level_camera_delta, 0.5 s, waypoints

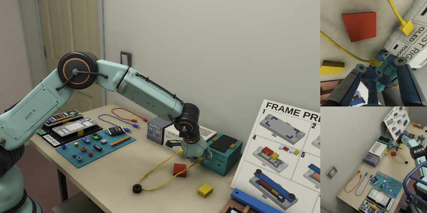R 180 505 716, 31 88 36, 57 -47 67, 26, tips 0 28 102, 16 5 144, -17 6 144. Base. Camera 565, 2 37 93, 100 -6 0

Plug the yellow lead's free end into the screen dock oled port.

R509505502500500500485t500500499i486498494m515498493 B500500500
